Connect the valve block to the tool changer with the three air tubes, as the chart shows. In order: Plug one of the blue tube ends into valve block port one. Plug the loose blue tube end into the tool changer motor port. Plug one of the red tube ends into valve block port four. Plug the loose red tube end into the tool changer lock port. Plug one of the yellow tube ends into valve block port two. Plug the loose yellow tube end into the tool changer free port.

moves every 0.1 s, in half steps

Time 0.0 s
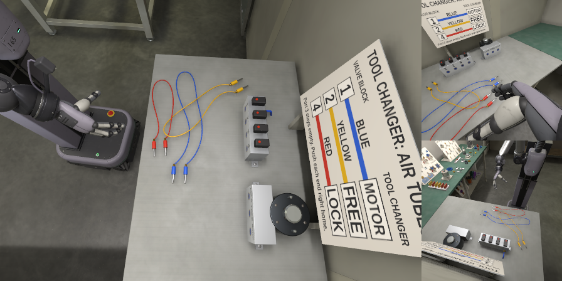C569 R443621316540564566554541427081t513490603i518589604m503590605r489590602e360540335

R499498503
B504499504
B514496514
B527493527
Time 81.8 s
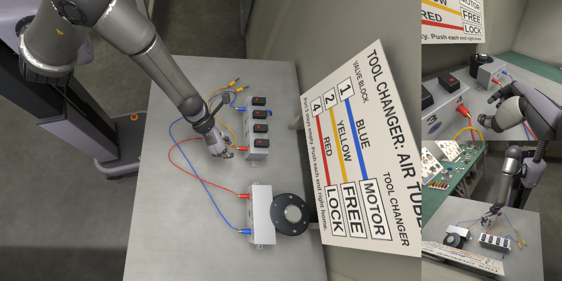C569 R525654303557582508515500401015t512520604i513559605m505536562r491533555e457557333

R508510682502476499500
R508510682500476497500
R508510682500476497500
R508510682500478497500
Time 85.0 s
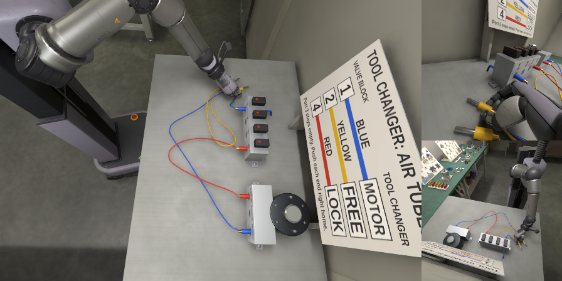C569 R538673371554580525542500409002t513529603i513550604m506536556r491533550e467577365

Rt501514495i502487495m500500497r500501498
Ri502486495r500498501
Rr500498502
Rt502514495
Rr500499502
hold
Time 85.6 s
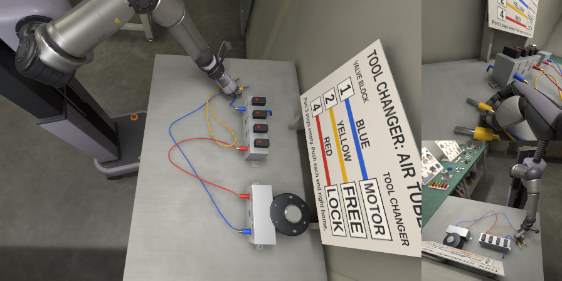C569 R538673371554580525542500409002t513529603i513550604m506536554r491532552e467577365

Rr501498502
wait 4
R498480501500502500500
R497460500500506500500
R492430491500514500500
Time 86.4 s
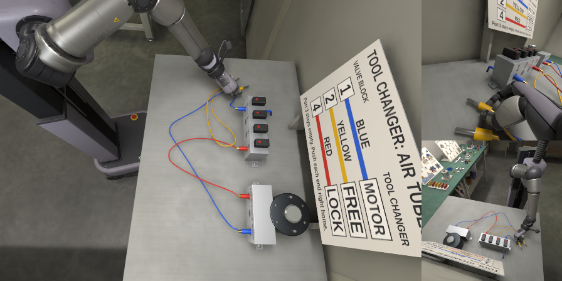C569 R538672371554580525541500409002t513529603i513550604m506536554r492530553e466575365

R483412477500520500500
R466418448500528500500
R449440418498536501500
R435466393500540503500
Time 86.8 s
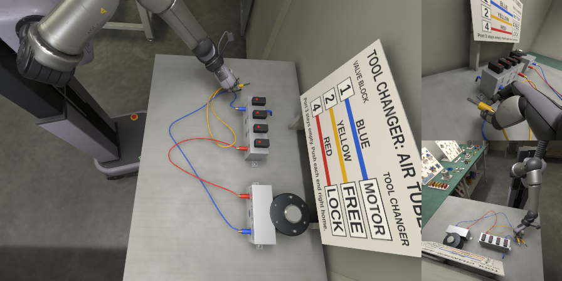C569 R534660364557580518529500404002t513529603i513549604m506536554r492530553e462566361

R430484381500542503500
R426494376498544501500e483470467
R432500377498542501500e490478469
R458512392498540501500
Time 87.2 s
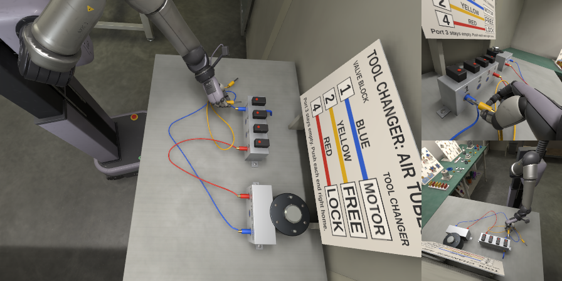C569 R524658345559581504507500400002t513529603i513549604m506536554r492530553e459560356

R490526408498534501500
R516534439498524501500
R528532465
R525520486500506500500
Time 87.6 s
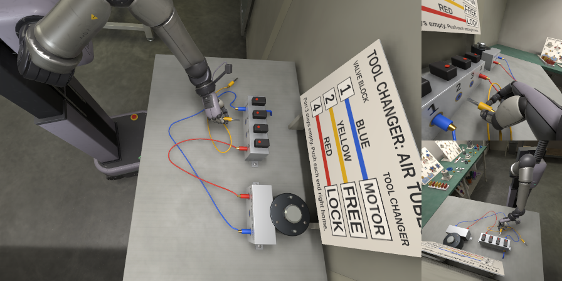C569 R524662333558581495492500400002t513529603i513549604m506536554r492530553e463564352

hold
hold
hold
hold
R504498505
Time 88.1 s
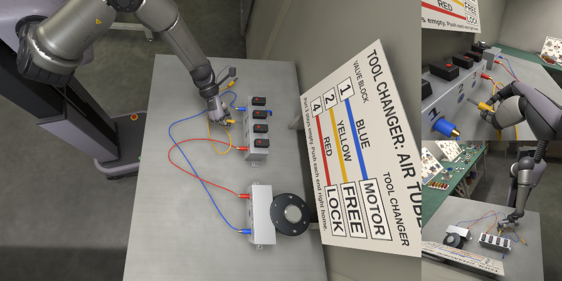C569 R526664332558581495491500400002t513529603i513549604m506536554r492530553e464566351

R509498508
R515498508
R515498505500498500500
R514498504
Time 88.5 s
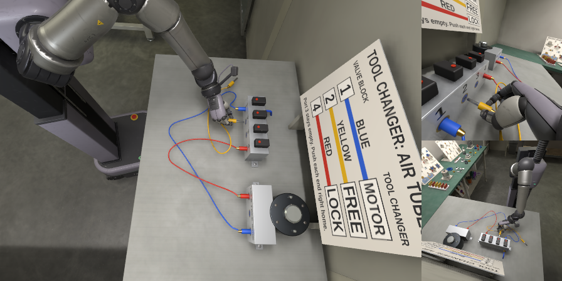C569 R528664333558581495491500400002t513529603i513549604m506536554r492530553e465567351

R511498501
R511500501
R512500498
R513500500
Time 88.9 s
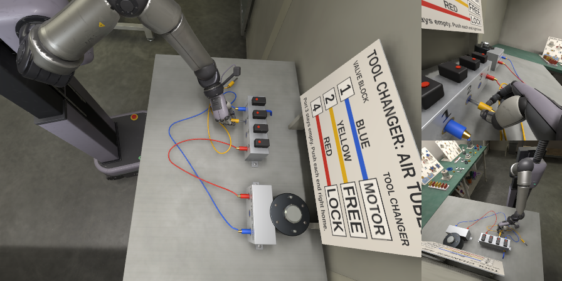C569 R530664333558581496492500400002t513529603i513549604m506536554r492530553e466568351

R512500498
R513500500
R513498500
R517498501
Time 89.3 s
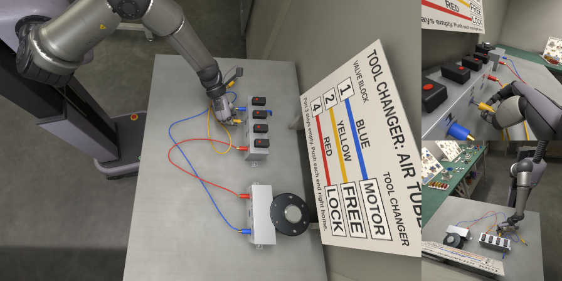C569 R532664332558581495492500400001t512529603i513549604m506536554r492530553e467569350

R518498500
hold
hold
hold
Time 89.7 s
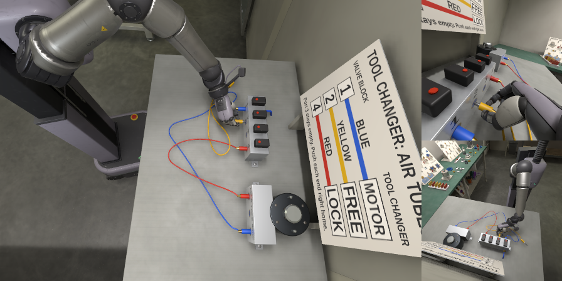C569 R534664332558581495492500400001t511529603i513550604m506536554r492530553e467569350

hold
R497500503500498500500t503511496i502489496r500499501
R486502502500494500500t501504499i501496499
R474502501500492500500t500499500i500501500r500500499
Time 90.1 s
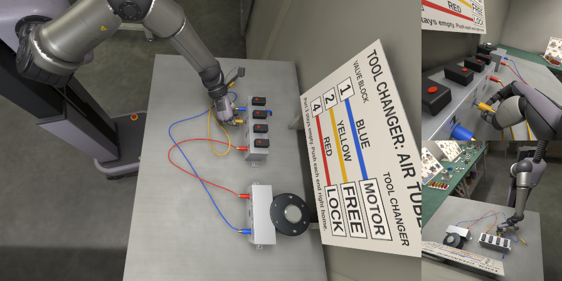C569 R533664332558581496493500400002t513528603i514550604m506536554r492529554e467569350

R464502501500490500500t499500500i500499500r500501499
R467500502500492500500i500499500
hold
hold
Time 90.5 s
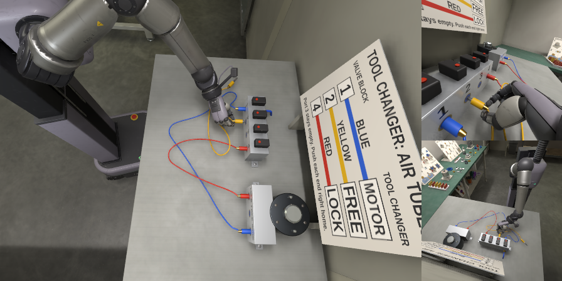C569 R529664332558581499497500400002t512528603i513550605m506536554r492530553e465567351

Rt500498501i499501500m500499503r500502501
Rt500497501i499503500m500500506r500503502
Rt501496502m500500504
Rt501501501i500498501m499501506r499502502
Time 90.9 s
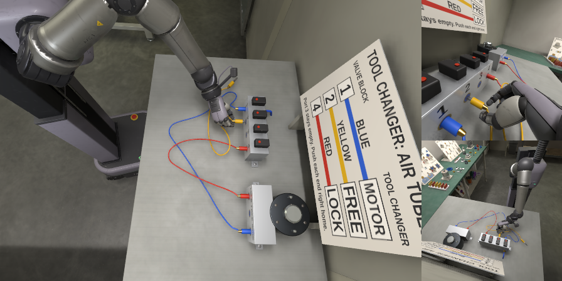C569 R529664332558581499498500400007t512525605i513553605m506536558r492533555e465567351

Rt500504501i500498501
Rt500506500i500496501
Rt500506500i501494500
Rt500507500i501493500
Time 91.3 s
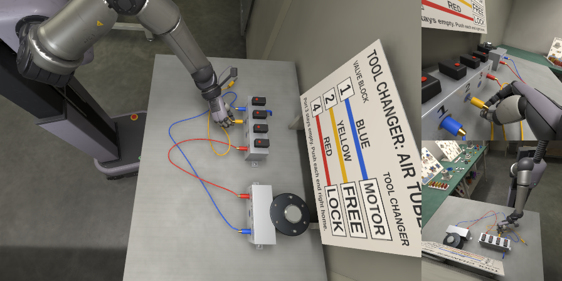C569 R529664332558581499498500400000t512530605i513549606m505536562r491534556e465567351

Rt500507499
R500498500t500508499i500498499
Rt501508499i501495499
Rt501514495i502486495m500500499r500500499
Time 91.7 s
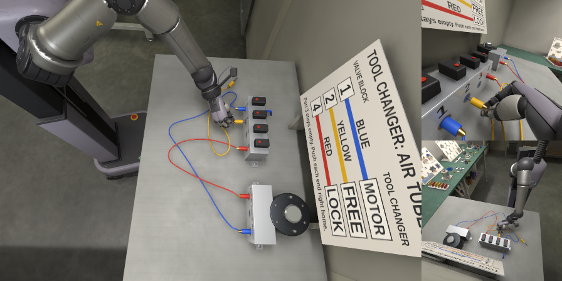C569 R529664332558581499498500400000t512532606i513548607m505536562r491534556e465567351

R503498500t502522491i504478491m501500497r500500497
R504498502t503527488i505473487
R510498502m500500497
R514498504m500500497r500500498
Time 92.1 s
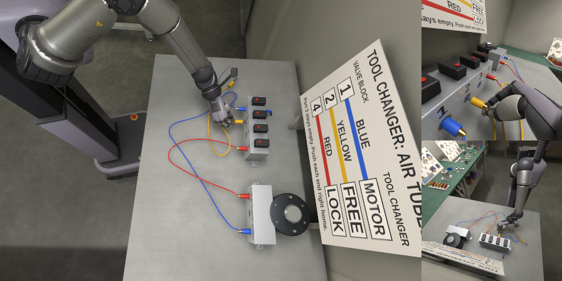C569 R529664332558582499497500400000t511534605i513547606m505536559r491534553e465567350

R520498504r500500498
R525498505t504525489m500500497r500500498
R531498505r500500498
R534498506
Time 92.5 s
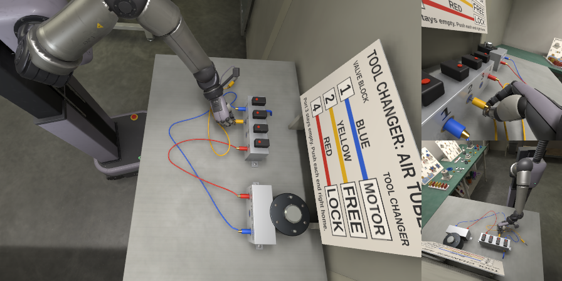C569 R531664332557582498497500400000t509535605i513547606m505537555r491534550e466568350

R535498504m500500498r500501498
R532498504
R529498504
R525496505m500501499r500501498
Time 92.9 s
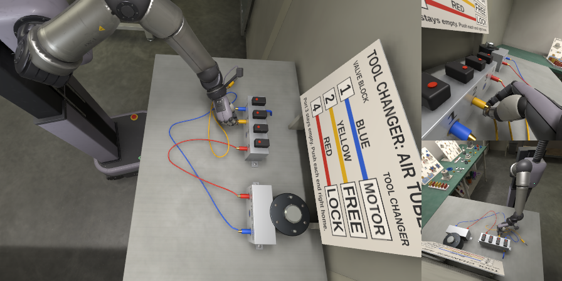C569 R533664332557582498496500400000t509535605i513547606m505537554r491535549e467569349

hold
hold
hold
R515498503
R507498502
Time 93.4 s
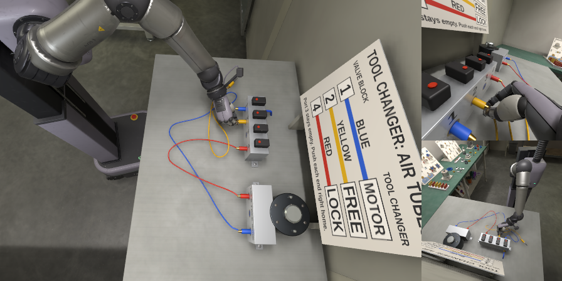C569 R533664332557582498496500400000t509535605i513547606m505538553r491536547e467569349

R496498501e492490512
R486496499
R484496500
hold
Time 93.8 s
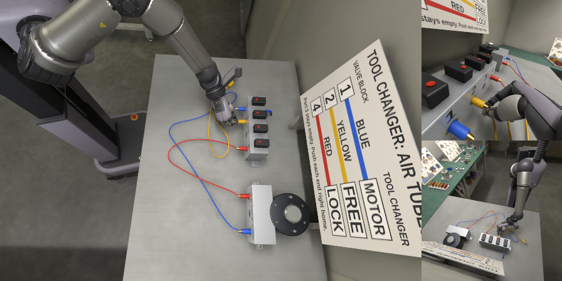C569 R532665332558581499497500400000t510535605i514547606m505538553r491536547e466568351

R487496500
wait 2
R490496501
Rt504524490i504474488r500501500
R492496499t504515493i503482492m500500502r500500501
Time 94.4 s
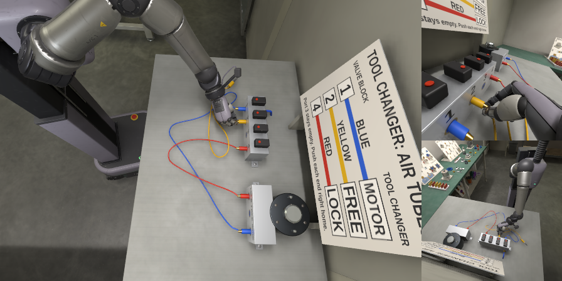C569 R532665332558581499498500400000t511535605i514547606m505538553r491536547e466567351

R492494499t502499498i499500499m500499506r500499504
R484480500500498500500t502487500i499512500m500499507r500498508
R477458504500494500500t501487500i499515500m500499504
R465438511499482498500t499488499i499511499m500500502
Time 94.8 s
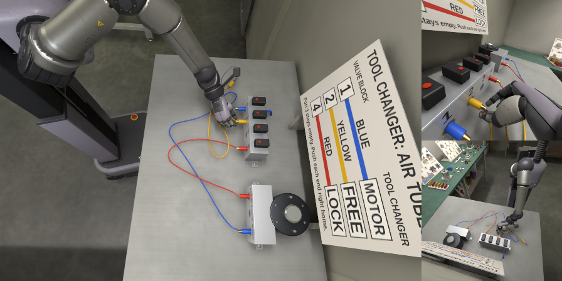C569 R531662332558581499498500400009t513524605i513555606m505536560r491534554e464566351

R458430522499466498500t499494499i500504499m500500502
R463450550500448497500t500499500i500500499
R473474576502436499500i500499500m500500502
R482498599502428499500
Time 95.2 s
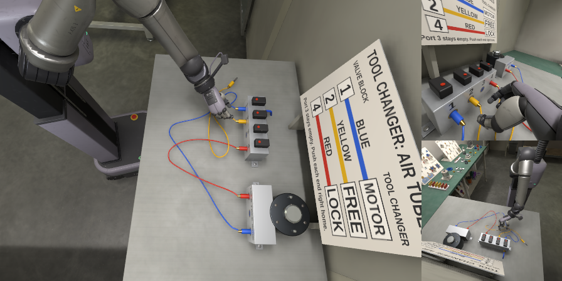C569 R525654338558581512521500402015t513520605i513559605m505536562r491534555e456557350

R490512611502424499500t500501500
R495518617502422499500
R498522618502422499500
R504534610502430499500
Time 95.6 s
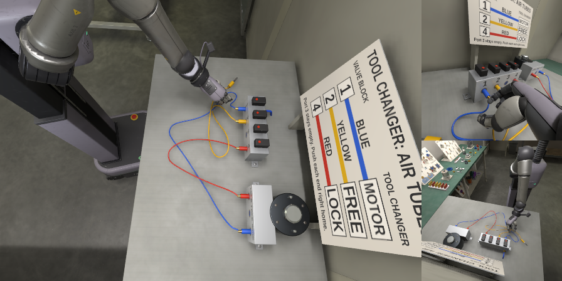C569 R524656356548580534558500418014t513520605i513558605m505536562r491534555e457557347

R509546597503442497500
R512552573503458497500
R513548549502474499500
R509532526
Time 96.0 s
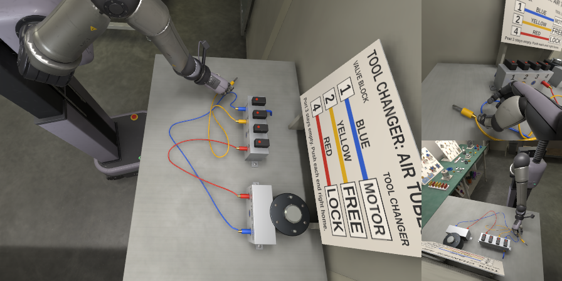C569 R525664369538580547577500436014t513520605i513558605m505536562r491534555e463563344

hold
hold
hold
hold
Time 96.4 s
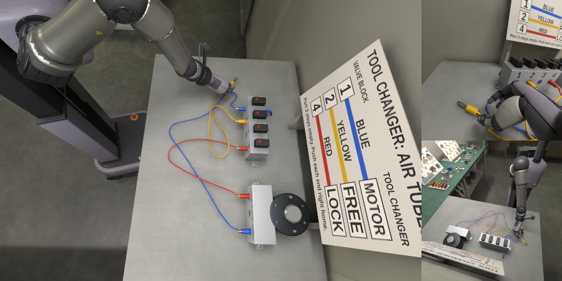C569 R526666371537580548579500438014t513520605i513558605m505536562r491534555e465566344

R506508508
R511516517
R519528526
R520534530500498497500
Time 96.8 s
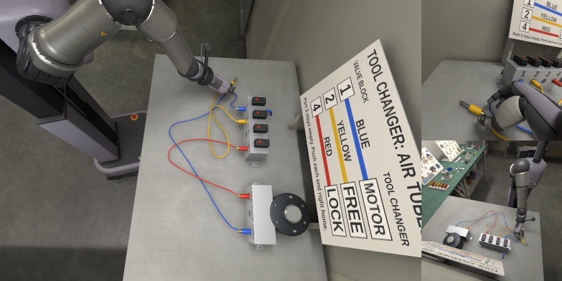C569 R528669373537580548579500438014t513520605i513558605m505536562r491534555e467568346

R520534527
R515530521
R509520513500500500500
hold
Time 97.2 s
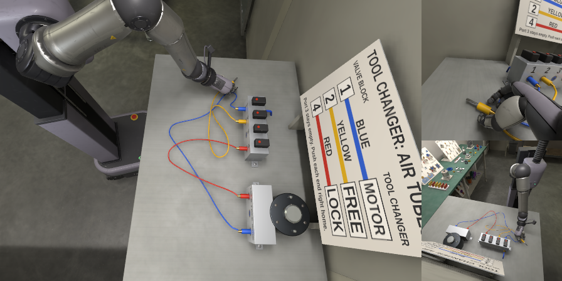C569 R530673376537579548579500439014t513520605i513558605m505536562r491534555e470573349

hold
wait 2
Rt499505500i500496500
R498502501
Ri500495500
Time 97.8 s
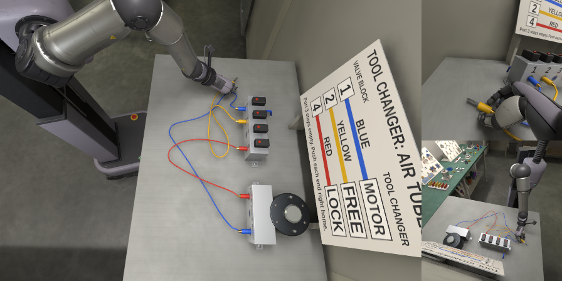C569 R530673376537579548579500439010t514523605i513556605m505536562r491534555e470573349

Rt499505500i500495500
Rt499505500i500495500
Rt499505500i501495500
Rt499506500i501494500
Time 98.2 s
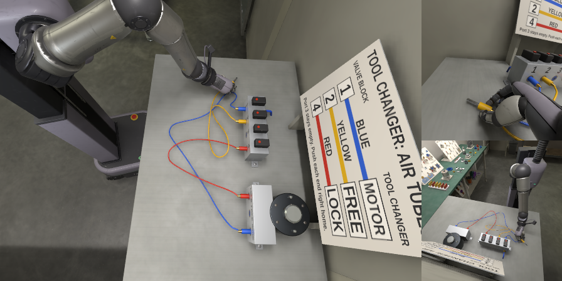C569 R530673376537579548579500439004t514527605i513552606m505536562r491534555e470573349

Rt499506498i501494498
Rt500513495i502487495m500500498r500500498
Rt501521491i503480491m500500497
Rt501522491i503480491r500500498
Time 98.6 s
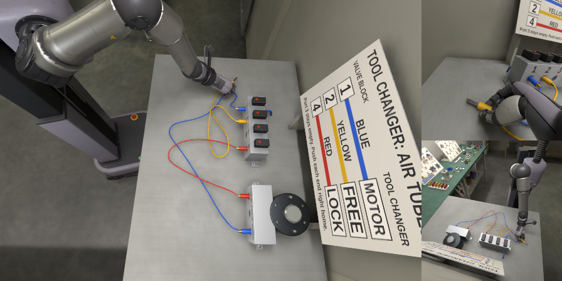C569 R530673376537579548579500439002t514529605i515550606m505536561r491534554e470573349

Rt501522491i502479491m500500497r500500498
Ri499479490m500500497r500500498
Rt502521491r500500498
Ri504480491m500500497r500500498
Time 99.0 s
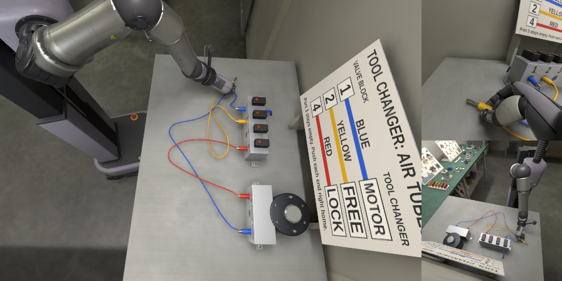C569 R530673376537579548579500439001t514529604i513549605m506537557r491534552e470573349

Rr500498500
hold
hold
Rr500498501
hold
Rr501498502
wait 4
R497480500500502500500
